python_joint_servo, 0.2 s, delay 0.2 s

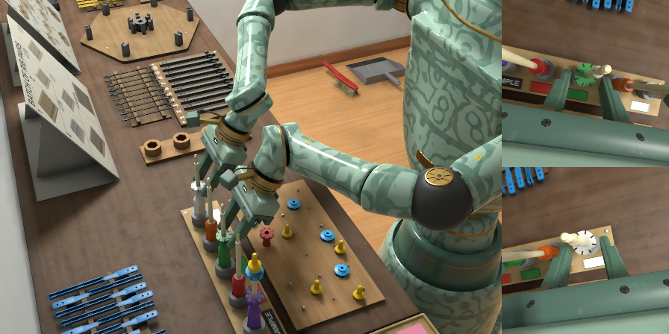R joints 97 26 -107 90 -143 73 56, 620 -118 882, 50 0 -87, 0 -100 0, 39. L joints 90 13 -97 81 77 -84 -79, 618 32 883, 50 0 -87, 1 -100 0, 39. Torso joints 291. Base. Camera 864 734 1706, -29 -69 -66, -92 38 0
right.servo_j([1.699, 0.451, -1.869, 1.566, -2.491, 1.268, 0.986])
right.gripper.move(0.039)
left.servo_j([1.570, 0.231, -1.685, 1.409, 1.345, -1.469, -1.380])
left.gripper.move(0.039)
torso.move(0.291)
base.move(0.000, 0.000, 0.000)

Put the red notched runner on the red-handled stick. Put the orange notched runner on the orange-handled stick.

right.servo_j([1.716, 0.531, -1.885, 1.742, -2.537, 1.272, 0.998])
left.servo_j([1.569, 0.259, -1.719, 1.602, 1.336, -1.566, -1.185])
